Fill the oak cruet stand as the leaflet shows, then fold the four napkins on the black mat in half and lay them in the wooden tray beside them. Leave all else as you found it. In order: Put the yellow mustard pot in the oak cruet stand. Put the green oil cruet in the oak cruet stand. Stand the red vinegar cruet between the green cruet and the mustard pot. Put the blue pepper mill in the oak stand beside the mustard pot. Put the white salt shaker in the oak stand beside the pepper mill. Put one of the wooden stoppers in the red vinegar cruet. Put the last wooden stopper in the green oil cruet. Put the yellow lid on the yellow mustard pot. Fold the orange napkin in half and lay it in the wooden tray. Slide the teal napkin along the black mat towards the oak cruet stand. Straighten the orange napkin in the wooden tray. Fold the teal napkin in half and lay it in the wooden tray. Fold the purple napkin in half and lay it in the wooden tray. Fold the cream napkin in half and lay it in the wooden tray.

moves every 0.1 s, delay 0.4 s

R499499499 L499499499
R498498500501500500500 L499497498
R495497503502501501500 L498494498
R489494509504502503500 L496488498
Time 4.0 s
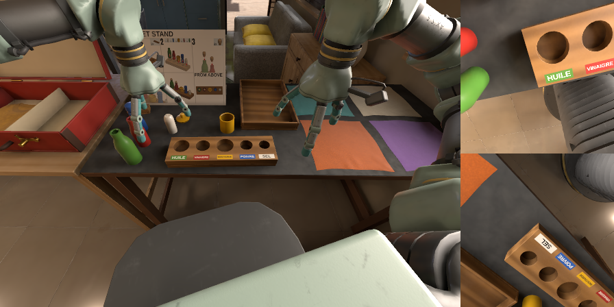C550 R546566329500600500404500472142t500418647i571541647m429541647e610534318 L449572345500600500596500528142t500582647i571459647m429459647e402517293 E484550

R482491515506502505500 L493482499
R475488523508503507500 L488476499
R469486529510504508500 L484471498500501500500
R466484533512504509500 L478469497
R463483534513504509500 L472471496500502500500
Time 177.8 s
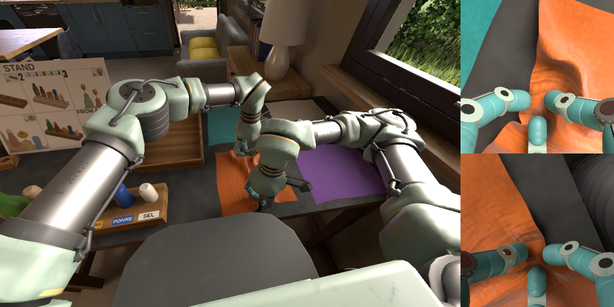C548 R522614310500600500423500436002t500490642i507503641m492504641e589564328 L513614358500600500594500465002t500510642i507496642m492496641e458543316 E490548

hold
Rt500512494 Lt500487493m515508490
Lt500488494i490508493m514508491
Rt500511494i484492489m516492489 Lt500489494m513507492
R499498499t500503497i491496494m508496494 L499498498t500496497i498504497m506503496
R499496499t500489502i507505502m493505502 L499497498t500511501i512496503m492495502
R499494499t500479504i518512504m482511504 L499495499t500521504i522490506m482489505
R499492499t500478505i521514505m480513505 L499492499t500522504i523488506m480488505
Rt500486502i516510503m485509503 Lt500514503i515491504
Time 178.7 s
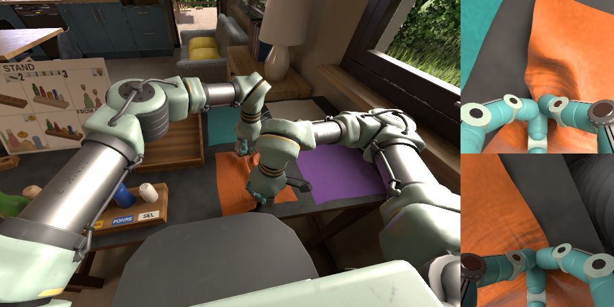C548 R522614310500600500423500436001t500491643i507503642m492504642e589564328 L513614358500600500594500465000t500509643i503495641m493496642e457543316 E490548

R499495499i507504501 L499494498t500505500i507496501m493496501
Rt500499500 Le500504500
Rm500500501
hold
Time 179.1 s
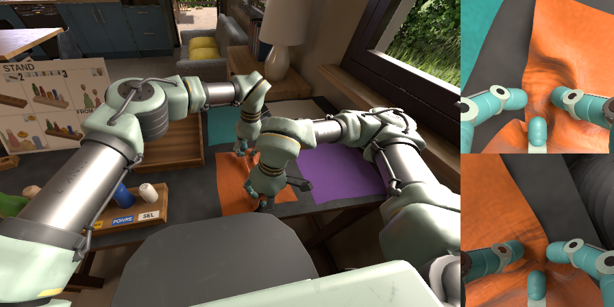C548 R522613310500600500423500436039t500471647i523513646m477513646e588563328 L513613358500600500594500465038t500529647i523487646m477487646e457542316 E490548

Rm501500500
hold
hold
R500499498 L499499499
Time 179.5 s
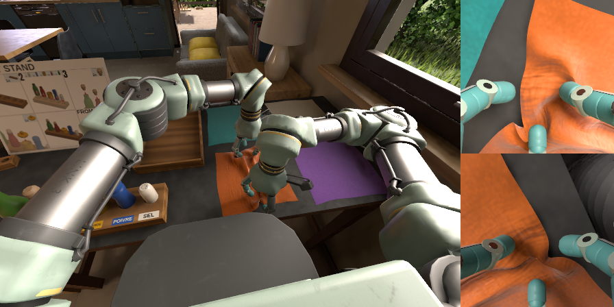C548 R522612311500600500423500436047t500468647i527515646m473516647e588563328 L513612358500600500594500465046t500531646i527484647m473485646e457542316 E490548

R500500498 L499500499
R500502499 L499501499
R499503499 L499503498
R499504499 L499504498
R499504499 L499504498
R499503499 L499503499
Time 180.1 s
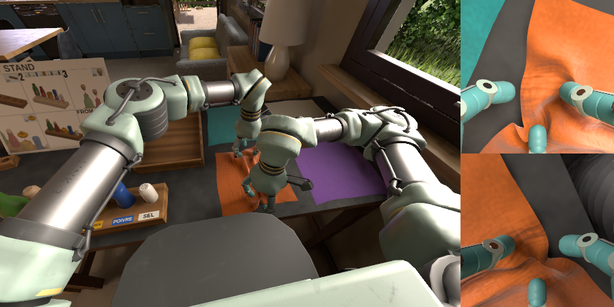C548 R522612310500600500423500436046t500469647i527515646m474515646e588563328 L513612358500600500594500465046t500531646i527484647m473485646e457543316 E490548

R499502499 L499502499
hold
hold
Rt500501500m499500501
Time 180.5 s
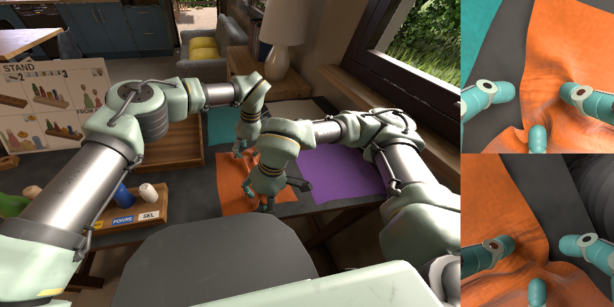C548 R522614310500600500423500436046t500469647i527515646m474515646e588564328 L513614357500600500594500465046t500531646i527484647m473485646e457544316 E490548

Rt500504500i497498500m503498500 L500500499t500497500i497502500m503501500
Rt500512500i490494500m509494500 Lt500489500i490506500m510505500
Rt500512500m510494500
Rt500502499i496498500m505497500 Lt500494500i495503500m502501500
Rt500508497i495497498m505497498 Lt500497499i495503498m507504498
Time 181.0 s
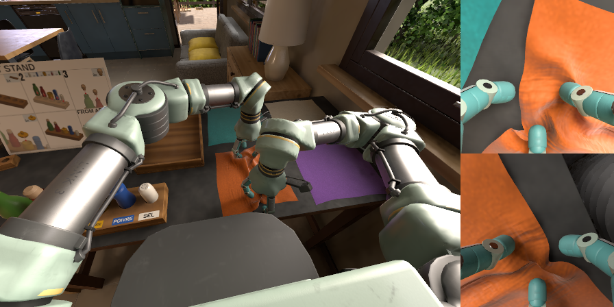C548 R522614311500600500423500436045t500469647i527515646m474515646e588564328 L513614358499600500594500465046t500531646i527484647m474485646e457544316 E490548

Rt500509497i494497498m505497498 Lt500496499i495503498m509505497
Rt500510498 Li495503498
R499501498
Li497501499m503502499
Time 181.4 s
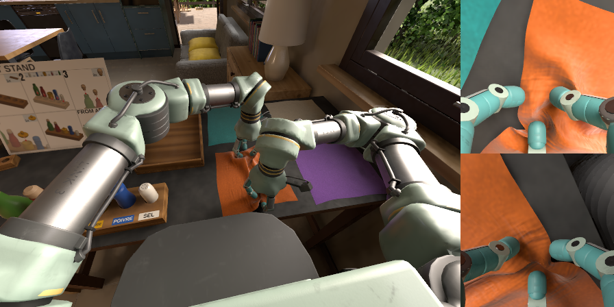C548 R522614311501600501423501436031t500473647i519511646m482510646e588564328 L513614358499600500594501465030t500521646i518489646m477487647e457544316 E490548

Rt500504499 Lt500498500m502502500
Li498501500
Rm501500500
Lt500497499i498501500m502501500
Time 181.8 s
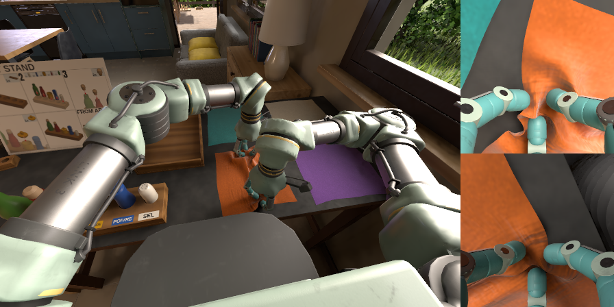C548 R522614311500600500423501436018t500480646i513508645m486508645e588564328 L513614358500600500594500465017t500518645i513492644m486492644e457544316 E490548

Ri499499500
Li498501499
R499501498 L499500498t500498500m502501500
Rt500504500 Li499501500
R499502498 L499500499t500499500
Rm501499500 Li501500501m501500500
Rt500504499i499500500 Lm499500500
Lt500501501m499499501
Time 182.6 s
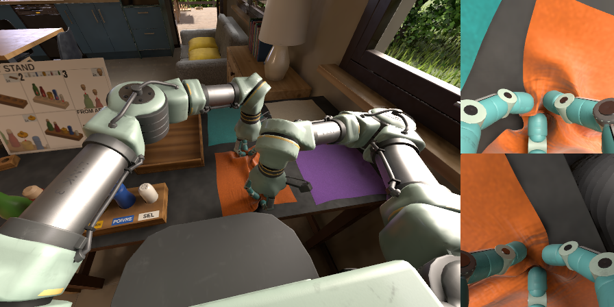C548 R522614311500600501423501436016t500481646i512507645m487508644e588564328 L513614357500600500594500465011t500514645i510494644m488493645e457544316 E490548

Rt500505499i499499500m501499500 Li502499501
Lm498499501
hold
Ri499500500m501500500 Li501499501
Lm499499500
Lt500498500i497502499m502501499
Ri499499499m501499499 Lt500498499i496502498m503502499
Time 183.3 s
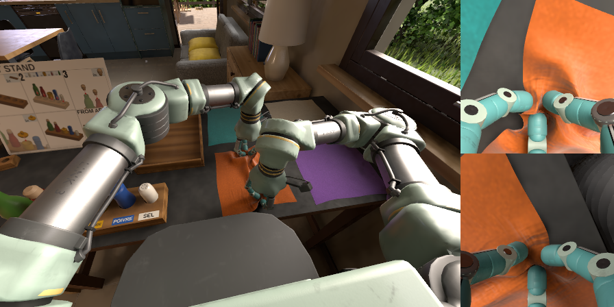C548 R522614311501600501423501436013t500482646i511506645m489507645e588564328 L513614358500600500594500465013t500514645i512493646m488493645e457544316 E490548

Rt500505498
Lt500498499
hold
Li499501500
Rt500505499
hold
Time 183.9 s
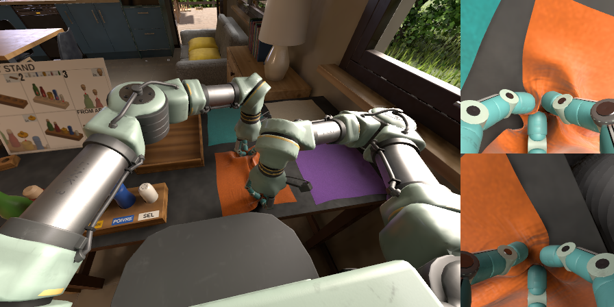C548 R522614311501600501423501436012t500482646i510505644m489506644e588564328 L513614358500600500594500465008t500513645i509495644m489494645e457544316 E490548

Rt500507498i497499499m503498499 Lt500496499i496502498m505503498
Rt500509496i494497497m506497497 Lt500494498i494504496m507504496
Li494504496m507504496
Lt500495498i494504497
Lm506503497
Rt500504499m505498498
Li494503497
hold
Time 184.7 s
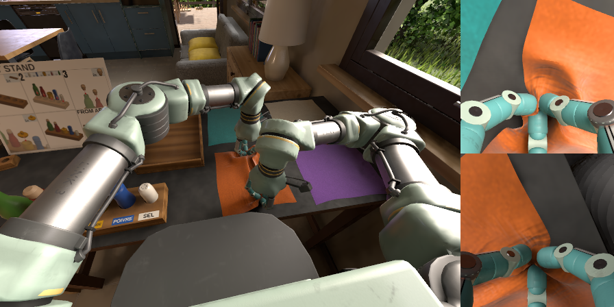C548 R522615311501600500423501436006t500487644i508503643m491505643e588565328 L513615358500600500594500465003t500510644i508496643m491496643e457544316 E490548

hold
Rt500504499
R499499498 L499498498
R499497498 L499496498
R499495498i495498498m506498497 L499493499
R499492498t500504499 L499490499t500496498
R499489499 L499488498
R499487499t500503499m506497498 L499487498
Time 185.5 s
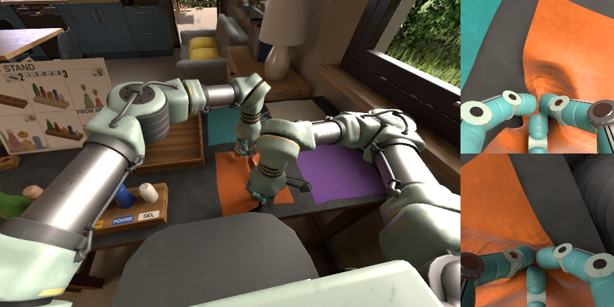C548 R522614311500600500423500436004t500489644i508503643m491504643e589565328 L513614358500600500594500465003t500510644i507496644m491496644e457544316 E490548

R499487499i495498498 L499487498
R499488499m507497497 L499488499
R499489499t500503498i494498498 L499489499
R499491499 L499491499
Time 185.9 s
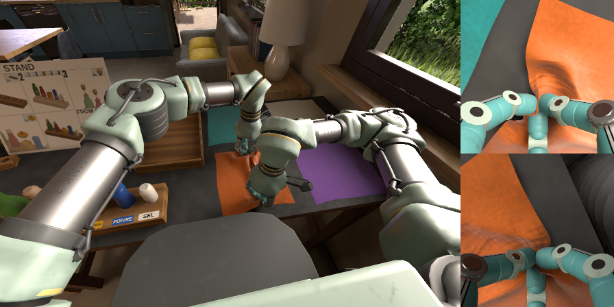C548 R522612310500600500423500436002t500491644i507503643m491504643e588563328 L513612357500600500594500465002t500510644i507496644m492496644e457542316 E490548

R499493499 L500493498
Rt500504499
hold
hold
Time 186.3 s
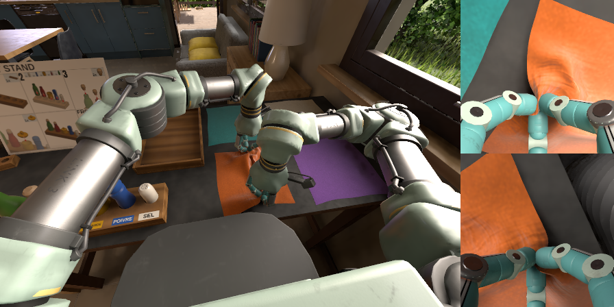C548 R522609310500600500423500436002t500491644i507502643m491504644e588561329 L513608358500600500594500465002t500510644i507496644m492496644e457540316 E490548

Rt500504498i494498497m508497496
Rm508496496
hold
R500498498 L499498499
